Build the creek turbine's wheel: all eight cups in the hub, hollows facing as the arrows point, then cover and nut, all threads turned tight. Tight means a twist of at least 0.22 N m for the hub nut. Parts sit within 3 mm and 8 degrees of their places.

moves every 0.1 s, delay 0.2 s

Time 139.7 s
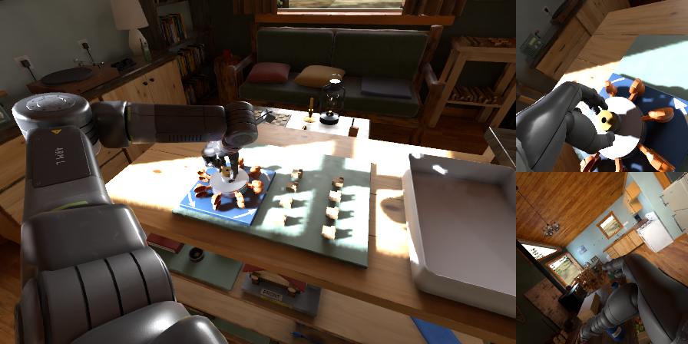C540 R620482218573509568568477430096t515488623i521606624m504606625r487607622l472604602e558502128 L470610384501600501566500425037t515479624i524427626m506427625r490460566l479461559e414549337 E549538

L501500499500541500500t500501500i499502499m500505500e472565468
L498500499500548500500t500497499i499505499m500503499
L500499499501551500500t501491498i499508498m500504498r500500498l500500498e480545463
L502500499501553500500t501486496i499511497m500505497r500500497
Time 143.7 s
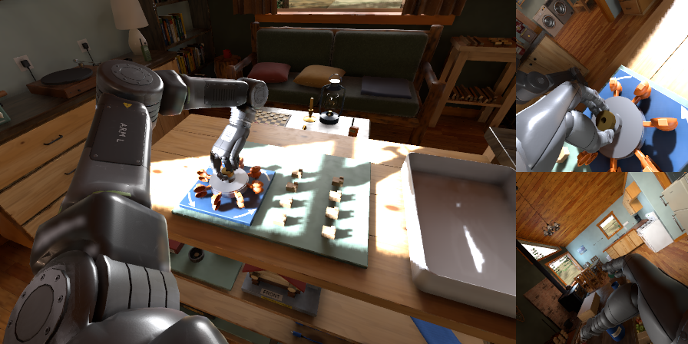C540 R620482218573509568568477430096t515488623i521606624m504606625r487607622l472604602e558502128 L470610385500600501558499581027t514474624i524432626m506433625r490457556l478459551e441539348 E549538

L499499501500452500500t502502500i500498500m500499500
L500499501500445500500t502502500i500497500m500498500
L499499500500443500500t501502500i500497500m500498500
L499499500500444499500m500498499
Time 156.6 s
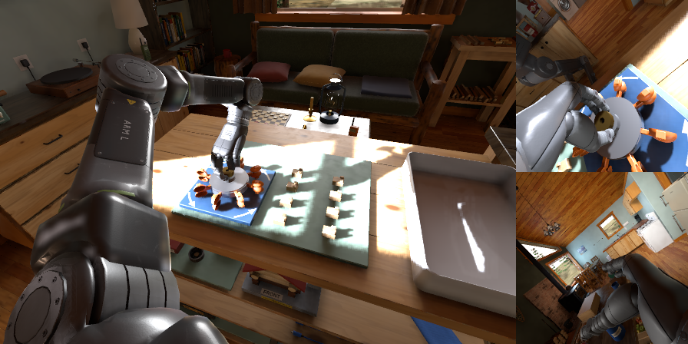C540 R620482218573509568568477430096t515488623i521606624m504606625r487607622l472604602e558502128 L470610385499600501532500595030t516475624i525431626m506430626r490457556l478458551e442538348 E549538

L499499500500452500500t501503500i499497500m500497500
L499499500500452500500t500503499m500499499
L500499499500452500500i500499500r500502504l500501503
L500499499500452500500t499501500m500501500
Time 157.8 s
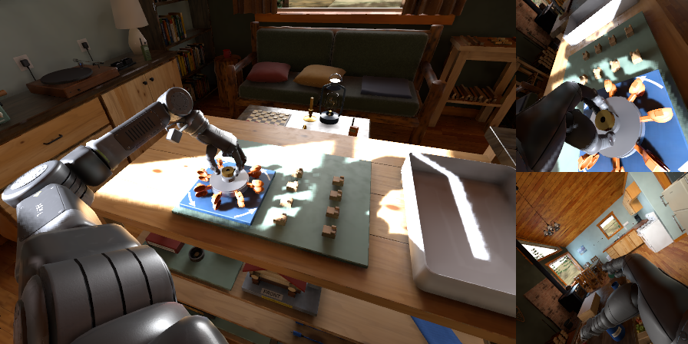C540 R620481218573509568568477430096t515488623i521606624m504606625r487607622l472604602e558501128 L470610385500600500400500496037t516479624i524428626m506427626r490459560l479460555e403573325 E549538

Lr500501504l500500504
Ll500500502
L501499500500504500500t499495500i500507500m500506500r499500503l500500502
L501499500500511500500
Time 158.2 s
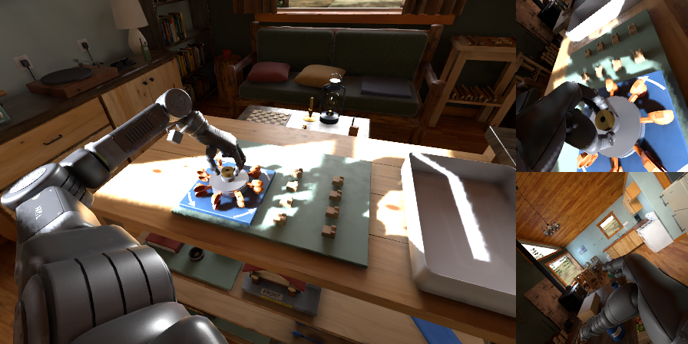C540 R619481218573509568568477430096t515488623i521606624m504606625r487607622l472604602e558501128 L469610385500600499400500496037t516479624i524428626m506427626r491460564l479460559e403573325 E549538

L502499500500519501500i500502499m500501499r500500501e507479513
L501500500500525501500t500496500i499500499m500499499
L500500500500526500500t500499500i499505499m500503499
L500499500500524500500t501489497i499511498m500509498r500500499l501500499
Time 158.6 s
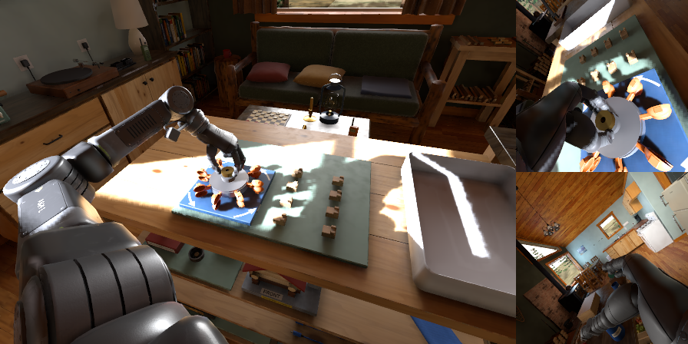C540 R619482218573509568568477430096t515488623i521606624m504606625r487607622l472604602e558501128 L470610385499600500402499521031t515475624i524429626m506429625r490460566l478461560e406566330 E549538

L501499500500522500500t502479493i498518496m500516495r500500497l501500497
L501499501500522501500t503471489i497520494m500519493
L501499501500521501500r500500497
L501499501500521500500i498517495r500500497l500500498
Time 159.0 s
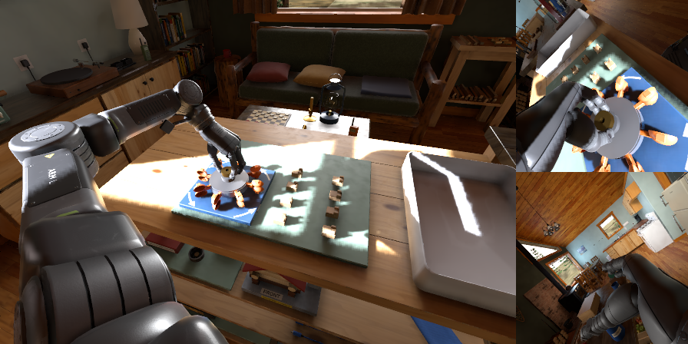C540 R619481218573509568568477430096t515488623i521606624m504606625r487607622l472604602e558501128 L470610385499600500415500553026t516472624i524433626m506431625r490460564l479460557e413551336 E549538

L500499501500522500500t501472490i498517495l500500498
L501499501500522501500r500500497l500500498
L501499500500522501500t501472489r500500497l501499498
L501499500500521500500
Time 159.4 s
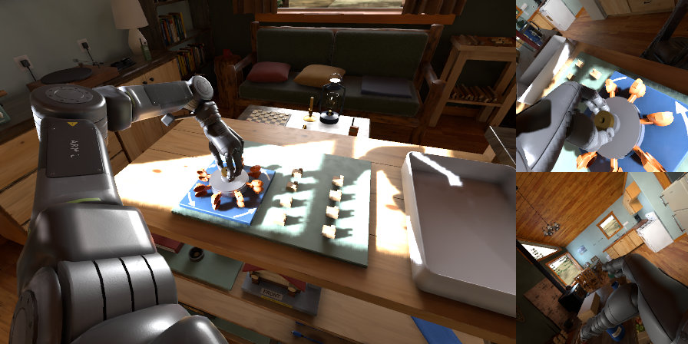C540 R619481218573509568568477430096t515488623i521606624m504606625r487607622l472604602e558501128 L470610385499600500436500577025t516472624i525433626m507431626r490460561l479460555e423542342 E549538

L501499501500521500500r500499497l500499498
L501498500500522501500t500479493i497512497m499514495l500500498
L501498500501522501500t500478493i497513497l500500498
L501499500500522500500t501475491i497515496m499516494r499499499l500499498
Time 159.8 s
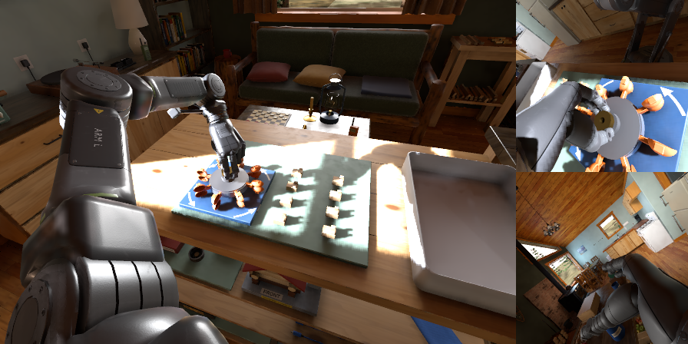C540 R619481218573509568568477430096t515488623i521606624m504606625r487607622l472604602e558501128 L470610385499600500463500593025t516473624i525433626m506431626r491459557l479459553e432539345 E549538

L501499500500522500500t500480494i498512497m500512496
L501499500500521500500t500477492i498513496m500514495r499499499
L501499500501521501500t500480494i498511497m500512496r500498499
L501498500501521501500
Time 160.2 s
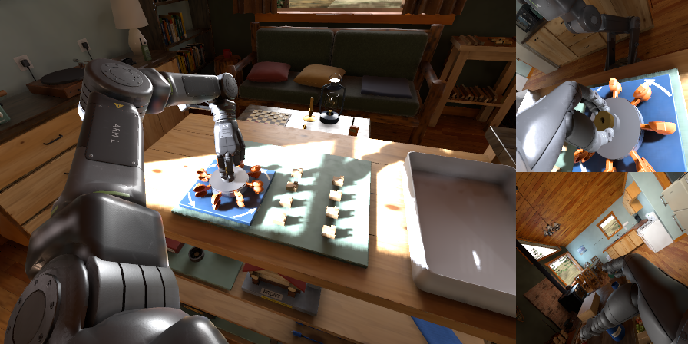C540 R619481218573509568568477430096t515488623i521606624m504606625r487607622l472604602e558501128 L470610385500600500491500600026t515473624i524433626m506431626r490459556l478458551e438538347 E549538

L501498500500522500500
L501499500500522500500
L502499500500521500500
L502498500500521500500
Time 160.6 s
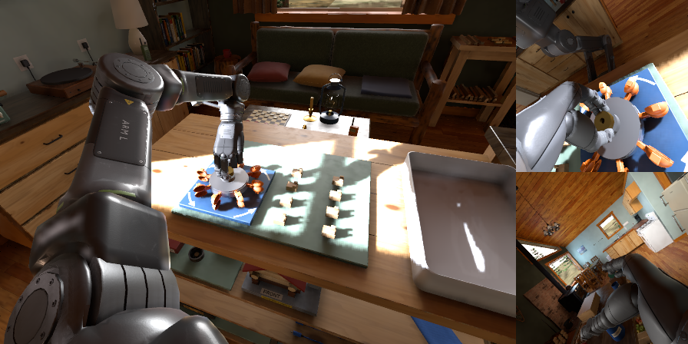C540 R619481218573509568568477430096t515488623i521606624m504606625r487607622l472604602e558501128 L470610385500600501526499596026t515473624i524433626m505432626r490457556l478458551e442537348 E549538

L501498500500520500500t500478492i499512496m500513495
L501499499500518500500t500475491i498513496m500514495
L502499499500515501500t500479494i499511497m500512496e494510501
L502498499501511501500t500479493i498510497e489516501
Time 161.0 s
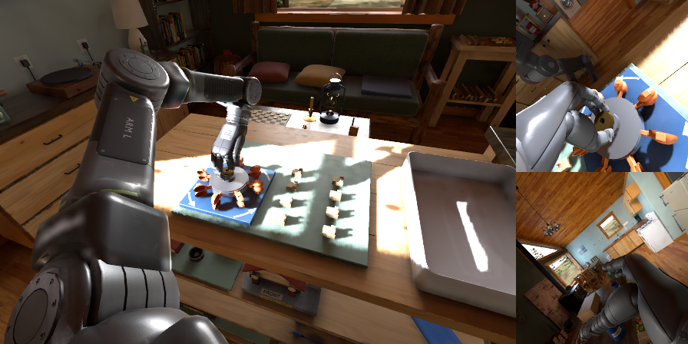C540 R619481218573509568568477430096t515488623i521606624m504606625r487607622l472604602e558501128 L470610385500600500553500585026t515474624i524434625m505432626r490457556l478458551e444535348 E549538

L501498499t500478493i498511497
Lt500474491i498512496m500514495
Lt499479493i498510497m501511495
hold
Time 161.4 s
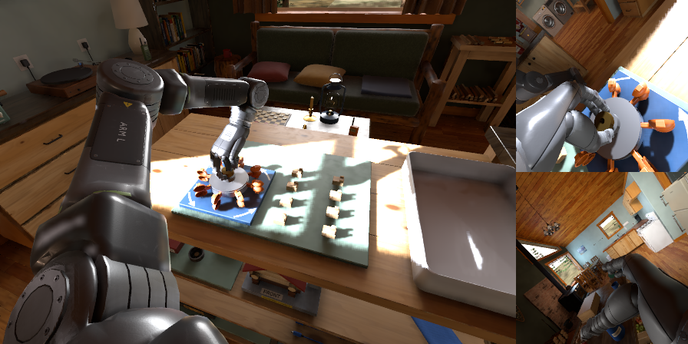C540 R619481218573509568568476430096t515488623i521606624m504606625r487607622l472604602e558501128 L470610385499600501561499579026t515474624i524434626m505432626r490457556l478458551e441539348 E549538

hold
L501498500500492499500t500485496i499507498m500508497
L501498499500483500500t500495499i500502499m499503499e504496501
L501498499500470500500t501501500i500499500m499500500e506490500
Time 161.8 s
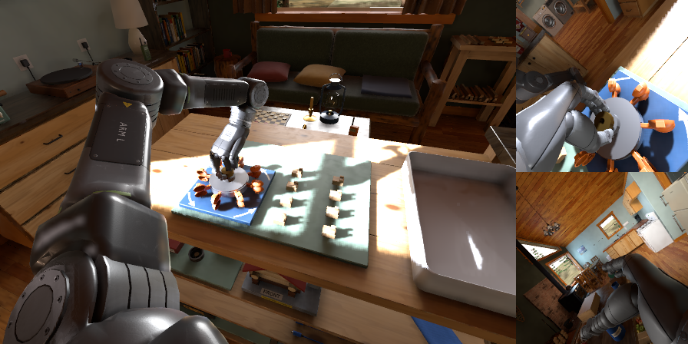C540 R619481218573509568568477430096t515488623i521606624m504606625r487607622l472604602e558501128 L470610385500600501558499582026t514474624i524434626m507431625r490457556l478458551e441539348 E549538

L501498500500458500500t501501500i500498500m500499500e500494499
L501498500500453500500t501501500i500498500m500498500
L500499500500452500500t501502500i500498500m500498500
L500499500500453500500t501504500i499497500m500497500
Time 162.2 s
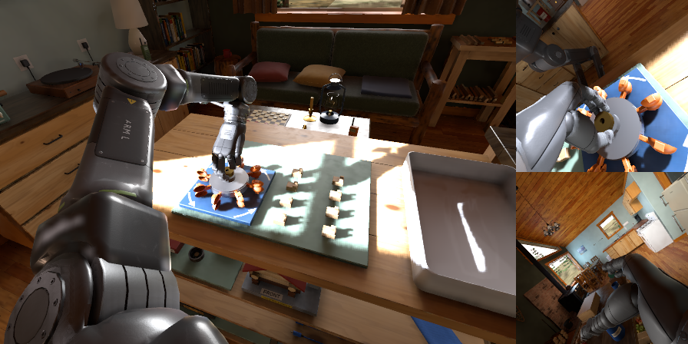C540 R619482218573509568568477430096t515488623i521606624m504606625r487607622l472604602e557501128 L470610385499600500506500600031t514476624i525431626m506429626r490457556l478458551e440538348 E549538

L500499500500453500500i499497500
L500499500500452500500t500502500m500499500
L499499499500452500500i500499500
L499500498500452500500i500501500
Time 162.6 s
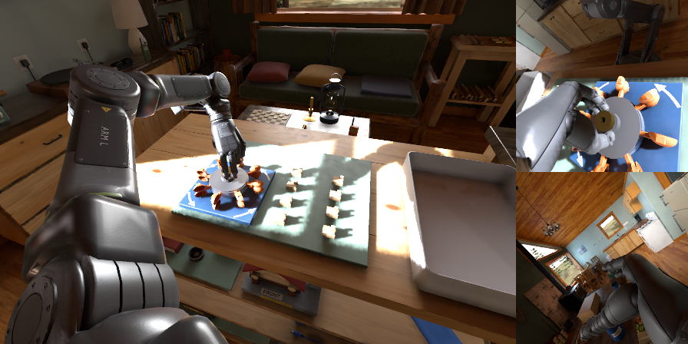C540 R619481218573509568568477430096t515488623i521606624m504606625r487607622l472604602e558501128 L469610385499600500440499580038t515479624i524427626m506426626r490457556l478458551e425542342 E549538

L502500498500453500500m500501500
L503500499500453500500m500502500
L502499500500454500500i500499500r500501501l500501501e478557468
L500499501500470500500r500501502
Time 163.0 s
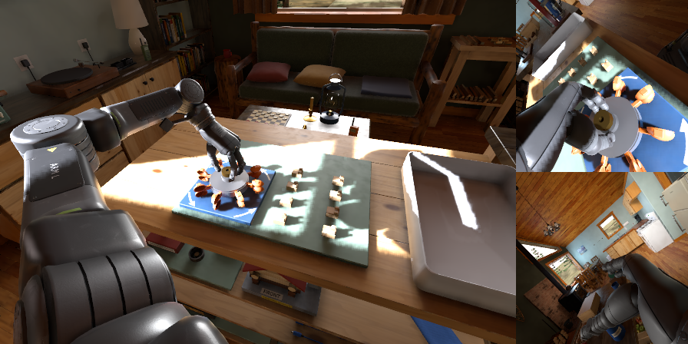C540 R619481218573509568568476430096t515488623i521606624m504606625r487607622l472604602e558501128 L470610385499600499405500531037t515479624i524428626m506426626r490457556l478458551e407567330 E549538

hold
Lr500501502l500500501
L501500500l500500502
Lr500500502l501502503
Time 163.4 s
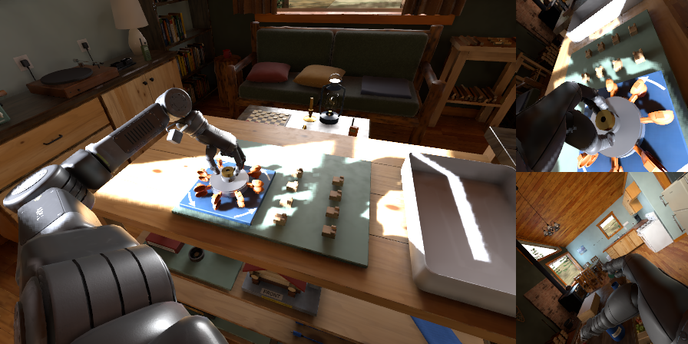C540 R620482218573509568568477430096t515488623i521606624m504606625r487607622l472604602e558501128 L470610385500600499400500496037t515479624i524427626m506427626r490458557l478459552e404574325 E549538

Lr500500502l501501505
Lr500501506l500500503
L501500499l500500503
Lm500500499r500501503
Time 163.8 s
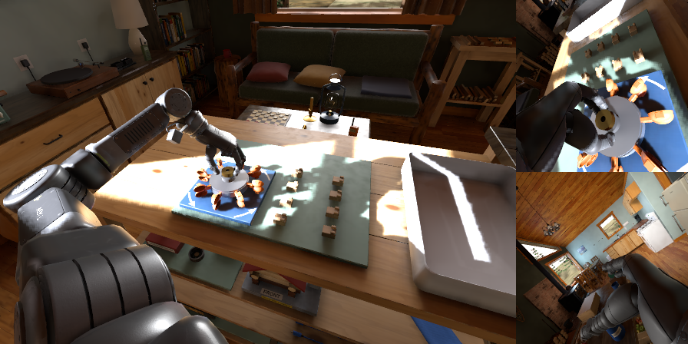C540 R619481218573509568568476430096t515488623i521606624m504606625r487607622l472604602e558501128 L469610385500600499400500496037t515479624i524427626m506427626r490459560l479461556e403574325 E549538

Lr500500501
hold
hold
L501499500500508500500t500496500i499507500r500500502l501500502
L501499500500516500500
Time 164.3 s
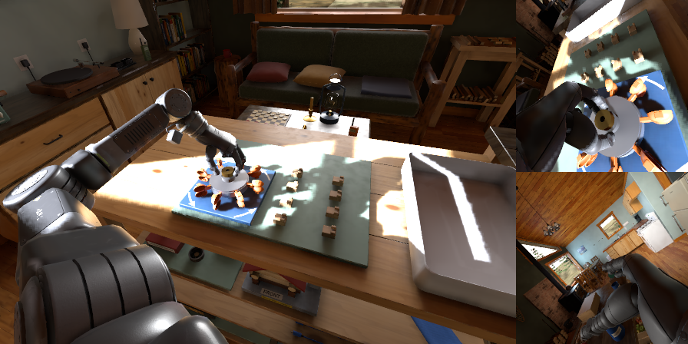C540 R619482218573509568568477430096t515488623i521606624m504606625r487607622l472604602e558501128 L469610385500600499400500496038t515479624i524427626m506427625r490460564l478461558e403574325 E549538

L502498500500520501500t500496500i499502499m501500500
L501499500500521501500t500496500
L501499500500522500500i500500499
L501499500500522500500t500497500
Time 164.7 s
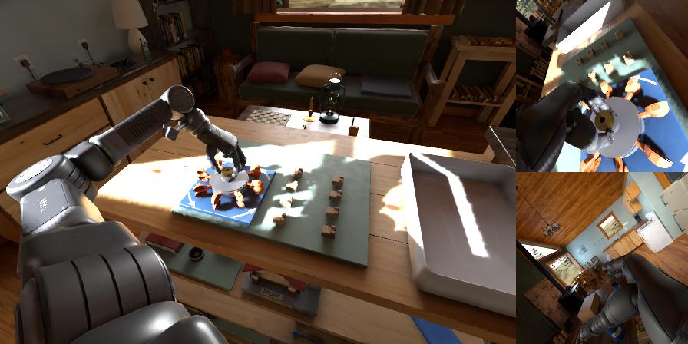C540 R619482218573509568568477430096t515488623i521606624m504606625r487607622l472604602e558501128 L469610384499600499402499519033t515475624i524429626m506427625r490460566l479461559e406567330 E549538

L501499501500522500500t500497500i500499500
L501499501500522500500i500502500m499502500
L502499500500522500500t501486496i499508499m499508498r500500498l500500498
L502499500500522500500t502476492i499513497m499513496r500500497
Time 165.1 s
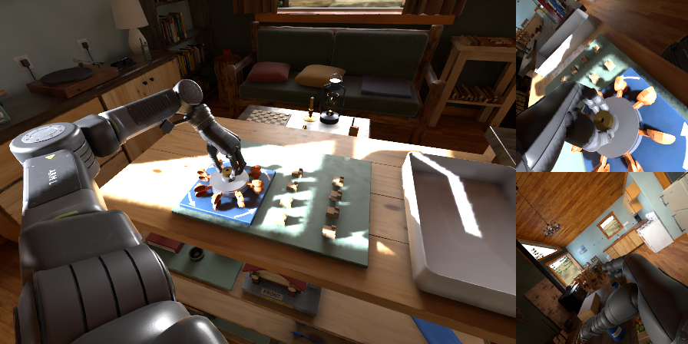C540 R619481218573509568568476430096t515488623i521606624m504606625r487607622l472604602e558501128 L469610385499600500413500550031t515473624i524428625m507426625r490460566l479461560e413550336 E549538

L502499500500522500500t501475491l500500497
L502499500500522500500t500479494m500511497r500500497
L503499500500522500500r500500497l501499498
L503498500500522500500t501477492i498511497m500512496l501499498
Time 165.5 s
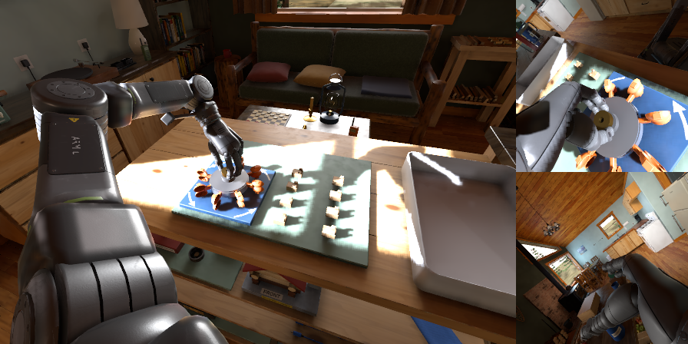C540 R619481218573509568568477430096t515488623i521606624m504606625r487607622l472604602e558501128 L469610385499600500434500575026t516471624i524431625m506429625r490460564l479461557e424540342 E549538

L502499500500522500500t501473490i498512497m500513496r500500497l501499498
L502499499500522500500t501470488i498513497m500514495l500500498
L502498499500522500500r500500497l500500498
L502499499500522500500l500500498
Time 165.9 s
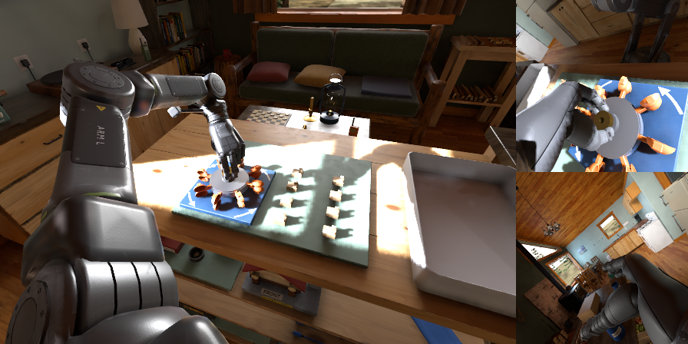C540 R619481218573509568568477430096t515488623i521606624m504606625r487607622l472604602e558501128 L469610385499600500461500592026t516471624i524432625m506429625r491460560l479460555e433538345 E549538

L503499499500522500500r499499498l500500498
L503498498500521501500
L502498498500516501500
L502499498500511500500t500470488r500499499l500499499
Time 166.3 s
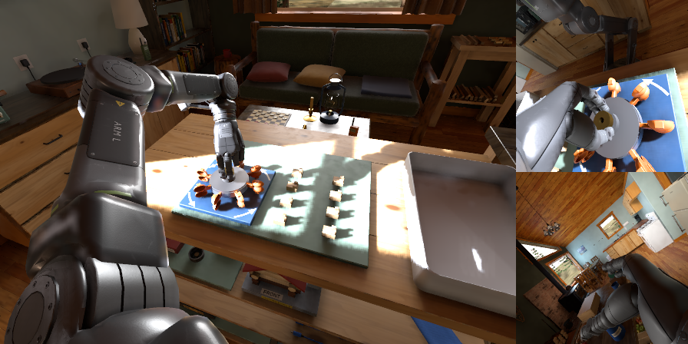C540 R620481217573509568568477430096t515488623i521606624m504606625r487607622l472604602e558502128 L470610385500600500492500600026t517471624i524432625m506430625r490459558l479460552e440537347 E549538

L502498498500508500500
L502498498500508500500
L502499498500507500500r500499499
L502498498500508500500
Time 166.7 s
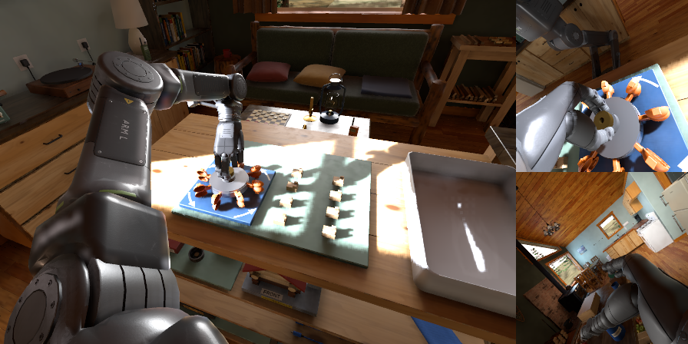C540 R620481217573509568568477430096t515488623i521606624m504606625r487607622l472604602e558502128 L470610385499600500509500600026t517471624i524432625m506430625r490459557l478459551e442536347 E549538

L502498498500513500500
L502499498500519500500
L502498497500522500500
L502498497500522500500
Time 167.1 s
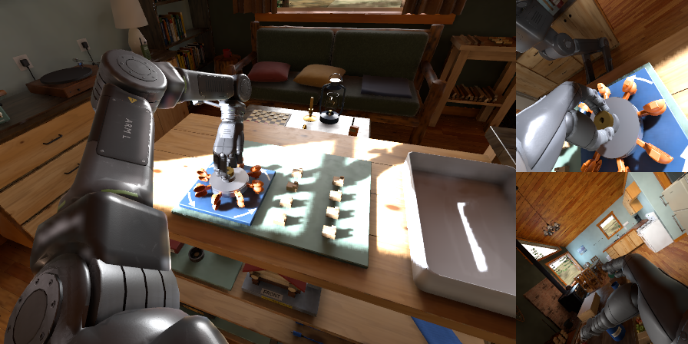C540 R620481217573509568568476430096t515488623i521606624m504606625r487607622l472604602e558502127 L470610385500600500525500597026t517471624i524432625m506430625r490458556l478459551e444535348 E549538

L501499497500520500500
L501499496500518500500t498470488r500499500e493506500
L501499497500514500500e487517501
L501498497500508500500
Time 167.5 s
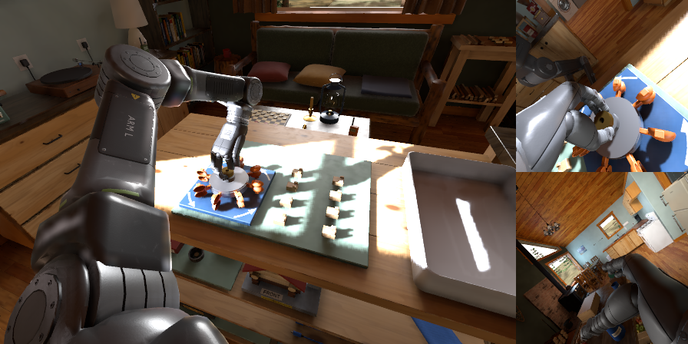C540 R620482217573509568568477430096t515488623i521606624m504606625r487607622l472604602e558502127 L470610385500600501553499585026t517472624i524432625m506430625r490458556l478459551e444535347 E549538

hold
hold
L501498499
hold
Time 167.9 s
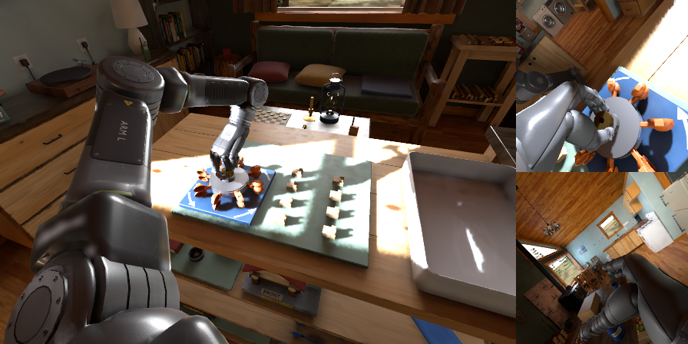C540 R620481217573509568568476430096t515488623i521606624m504606625r487607622l472604602e558502127 L470610385500600501561499579026t516472624i524432625m506430625r490457556l478459551e442538347 E549538

hold
hold
hold
L501498497500492500500t499484495i499506498m500507498
L500498496500482500500t501500500i500500501m500501500e501496500
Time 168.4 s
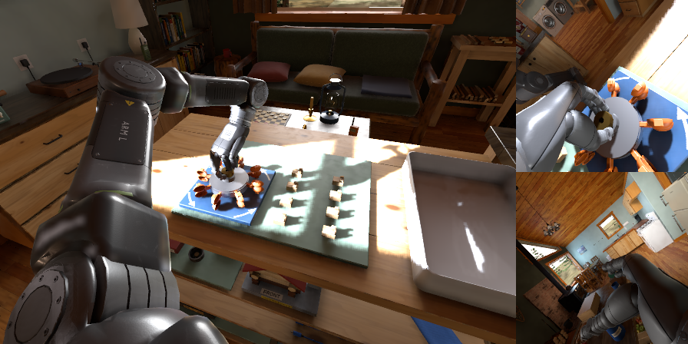C540 R620481217573509568568477430096t515488623i521606624m504606625r487607622l472604602e558502127 L470610385500600500561500579026t515471624i524432625m506430625r490457556l478459551e442538348 E549538

L500498496500469500500t500501500i500499500m500499500e501493499
L500498498501458501500t501500500i500498500m500498500e494499498
L499499500501452501500t501500499i500498499m500497500
L498499500500452500500t501501500i500498500m500496500
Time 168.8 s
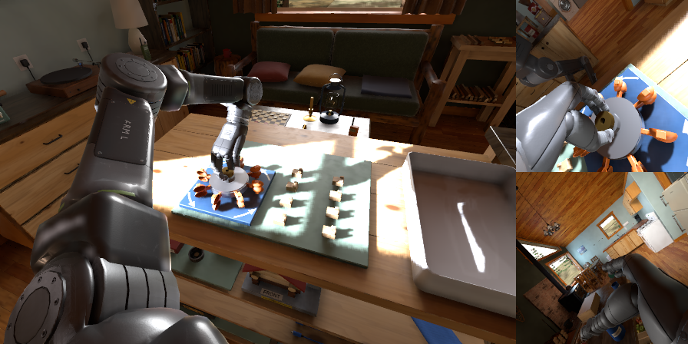C540 R620482217573509568568477430096t515488623i521606624m504606625r487607622l472604602e557501128 L470610385499600501524500597031t515475625i525430626m506429625r490457556l478459551e442537348 E549538

L498499500500451499500t501502499i500497500m500498500
L499499500500451500500i500499500m499500500
L500499499500452500500t500503500m500502500r500501502l500501501
L500499499500453500500i499500500r500503504l500501503
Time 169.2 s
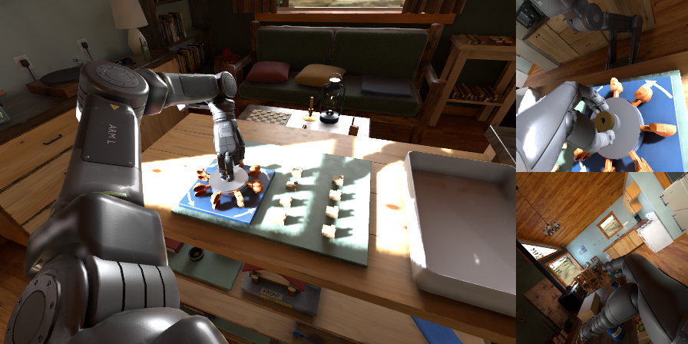C540 R619481218573509568568476430096t515488623i521606624m504606625r487607622l472604602e557501128 L469610385499600500462499593035t515477624i524428625m506426625r490457556l478459551e429541344 E549538

L500499499500452500500
L501499499500452500500m500502500r500502503
L503500499500452500500r500500502l500500502e468568467
L502499500500456500500m500503500
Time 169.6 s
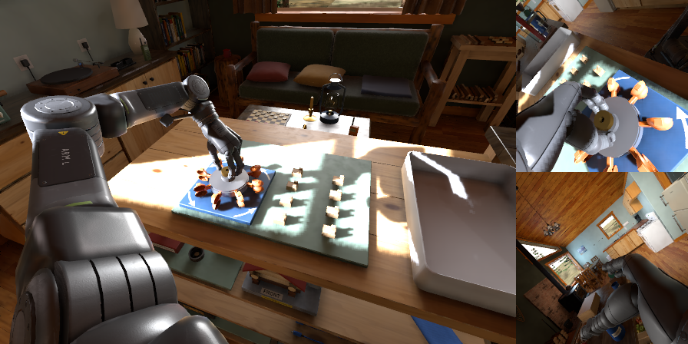C540 R619481218573509568568477430096t515488623i521606624m504606625r487607622l472604602e558501128 L469609384499600499407499538038t515480624i524428625m506426625r490460560l478460554e409560333 E549538

L500499500500472500500
L500499500500489500500r500499501l501500501
hold
Lm500502499
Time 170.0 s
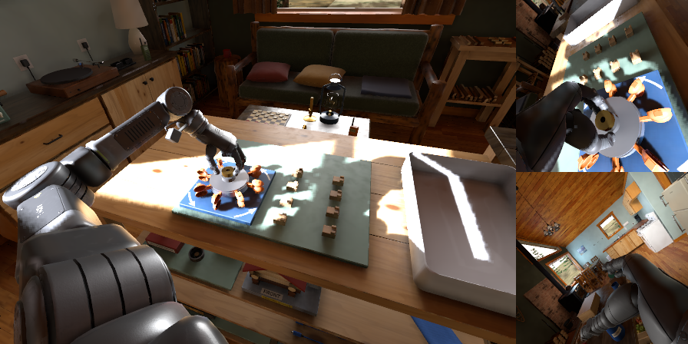C540 R620481218573509568568477430096t515488623i521606624m504606625r487607622l472604602e558501128 L469609385500600499400500496037t515480624i524428625m506428626r490460561l478460555e403574325 E549538

L501500500l500501501
hold
L501499500500504500500t500495500m500501500r500501504l500501504
L501499500500512500500
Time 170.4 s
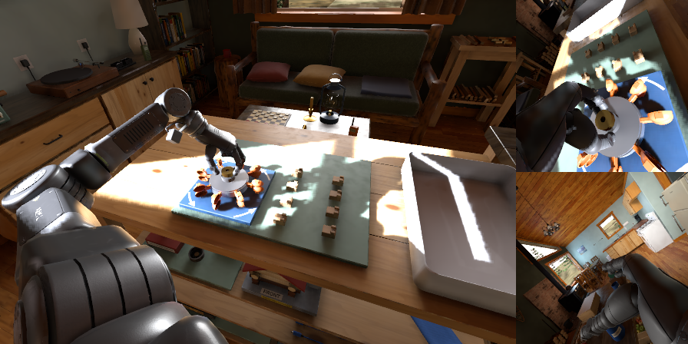C540 R619481218573509568568477430096t515488623i521606624m504606625r487607622l472604602e558501128 L469610384500600499400500496037t515480624i524428625m506428625r490459562l479461556e403574325 E549538

L501500500500518501500t500495500m500501500
L501500500500521501500t500496500m500501500
L501499500500522500500t500496500
L501499500500522500500t500496500i501500500
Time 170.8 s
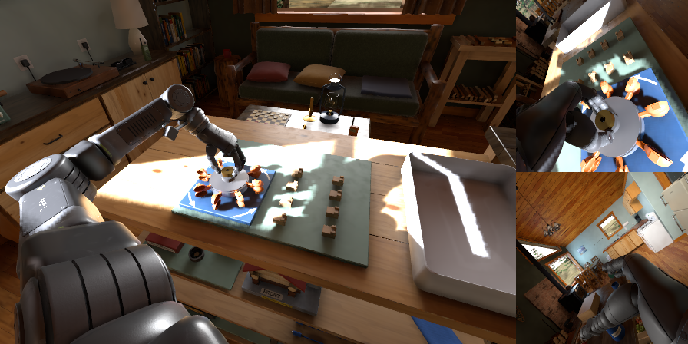C540 R619481218573509568568477430096t515488623i521606624m504606625r487607622l472604602e558501128 L469610385499600500402499519032t515474624i524427625m506427626r490460566l479461560e406568329 E549538

L501499499500522500500t500496500
L501499500500522500500t500491497i499505499m500507498r500500499l500500499
L501499500500522500500t501480493i498511498m500512496r500500497l501500497e522460517
L502499501500522501500t502471488i498515496m499517493
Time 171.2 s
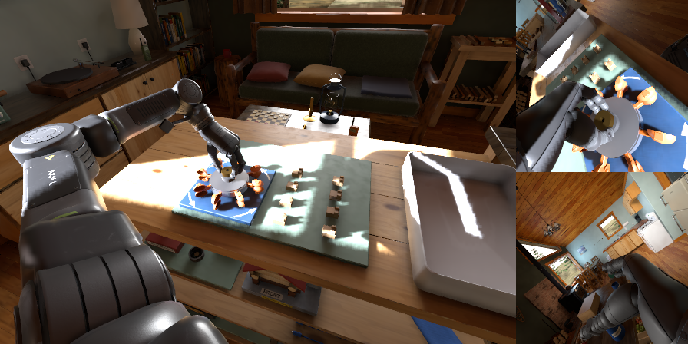C540 R619481218573509568568476430096t515488623i521606624m504606625r487607622l472604602e558501128 L469610385500600500413500550029t516471625i524428625m506427626r490460566l479461560e412553335 E549538

L503499500500522500500t502473489m499517494r500500497
L503499500500522500500t501476491i499511497m500515495r500500497l501500497
L502498500500522500500t499480493i499508498m500512496
L502498499500522500500t499477492i499510498m500514496r500500497
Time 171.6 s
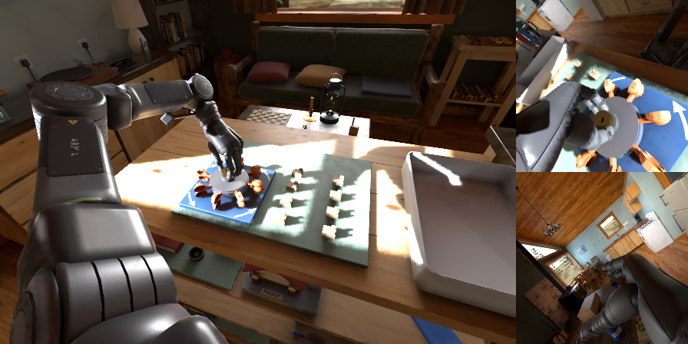C540 R619481218573509568568477430096t515488623i521606624m504606625r487607622l472604602e558501128 L469610385499600500437500577025t517470624i524431625m506429625r491460562l480461556e422542341 E549538

L502498499500519500500t500473490i499511498m500515495r499500497l500500498
L502498499500513500500t499476491i499509498m500513496l500500498
L502499499500509500500t499473489i498510497m500514494r500499497l500500498
L502499499500508500500t500471488i498511497m500515494r500499498l500499498
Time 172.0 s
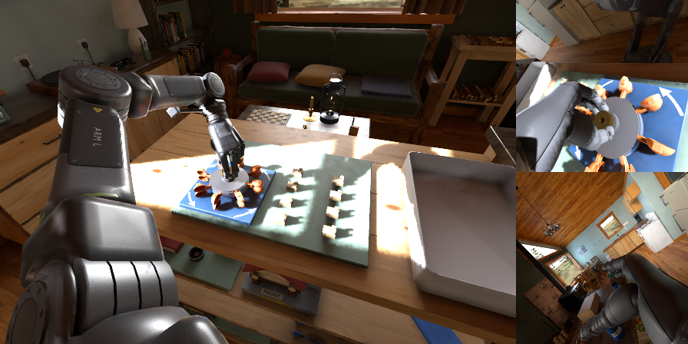C540 R619481217573509568568477430096t515488623i521606624m504606625r487607622l472604602e558501128 L469610385499600500457500590025t517470624i524432625m506429625r490460559l479461553e430539344 E549538

L502498499500507500500
L502498499500507500500t499471488r499499499
L502498499500510500500l500499499
L502498499500516500500
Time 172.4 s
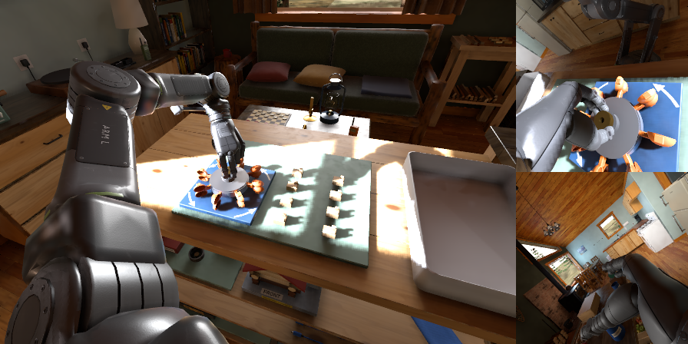C540 R619481217573509568568477430096t515488623i521606624m504606625r487607622l472604602e558502128 L469610385499600500466500594025t517470624i524432625m506430625r490459557l479460552e433539345 E549538

L502498499500521500500r500498499
L502498498500522501500
L502498498500519501500
L502498498500514500500
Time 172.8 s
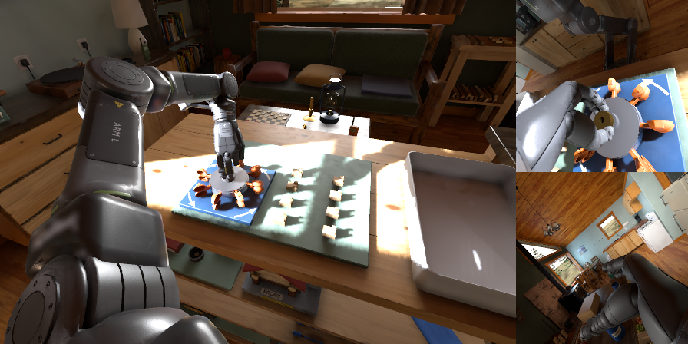C540 R620481217573509568568477430096t515488623i521606624m504606625r487607622l472604602e558502127 L469610385499600500492500600025t517471624i524432625m506430625r490458556l478459551e438537347 E549538

L502498498500509500500
L501498498500507500500
L501498498500507500500t498471488i499510497l500499500
L502498497500507500500
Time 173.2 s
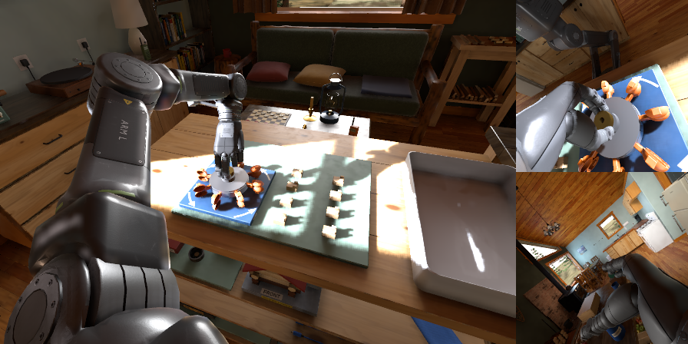C540 R620481217573509568568477430096t515488623i521606624m504606625r487607622l472604602e558502127 L470610385499600500510500600025t517471624i524432625m506430625r490457556l478459551e441537347 E549538

L502498497500511500500
L501498498500517500500
L501498497500520500500
L501498497500522500500
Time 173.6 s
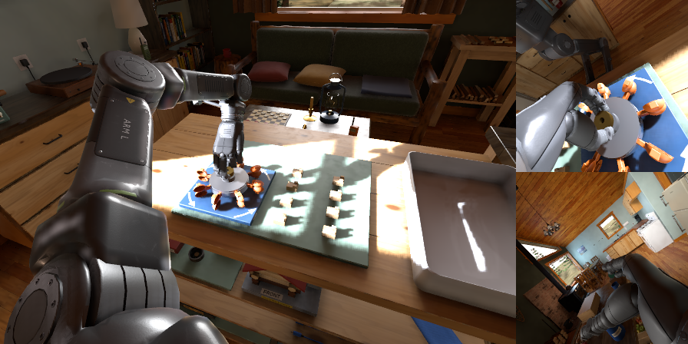C540 R620481217573509568568476430096t515488623i521606624m504606625r487607622l472604602e558502127 L470610385500600501525499597025t516471624i524433624m506430625r490457556l478458551e443536347 E549538

L501498497500521500500
L501498497500518501500
L501499496500517501500e493510501
L501498497500511500500e486517500
